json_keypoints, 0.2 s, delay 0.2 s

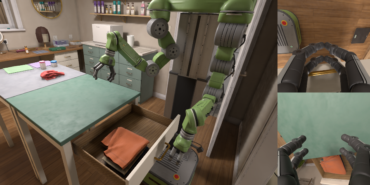R 343 -416 292, 31 -14 -94, -86 39 -34, 80, tips 18 -48 146, 18 48 147, -18 48 146, -18 -48 147. L 421 148 28, 18 -14 -97, 98 3 18, 0, tips 18 7 146, 18 -6 146, -18 -5 146, -18 8 145. Base. Camera 968 274 653, -75 -49 -45, -57 82 5
{"right": {"points": [305.7, -399.5, 404.8, 385.9, -436.0, 309.1, 300.0, -396.8, 274.9], "thumb": [18.0, -48.1, 146.4], "index": [18.4, 48.3, 146.6], "middle": [-18.4, 48.3, 146.3], "ring": [-18.4, -48.2, 146.7]}, "left": {"points": [399.3, 164.8, 144.6, 430.5, 148.7, 29.4, 410.9, 148.1, 25.9], "thumb": [18.4, 7.3, 145.8], "index": [18.4, -5.7, 146.0], "middle": [-18.4, -5.1, 145.6], "ring": [-18.4, 7.9, 145.5]}, "base": [0.0, 0.0, 0.000]}

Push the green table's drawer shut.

{"right": {"points": [306.3, -399.3, 404.8, 386.2, -435.9, 309.0, 300.4, -396.7, 275.0], "thumb": [18.0, -48.3, 146.4], "index": [18.4, 48.0, 146.6], "middle": [-18.4, 48.5, 146.2], "ring": [-18.4, -48.4, 146.7]}, "left": {"points": [400.0, 159.3, 145.2, 431.3, 143.2, 30.1, 411.6, 142.6, 26.5], "thumb": [18.4, 5.1, 144.2], "index": [18.4, -1.5, 144.8], "middle": [-18.4, -1.0, 144.4], "ring": [-18.4, 4.6, 144.1]}, "base": [-0.1, 0.0, 0.000]}
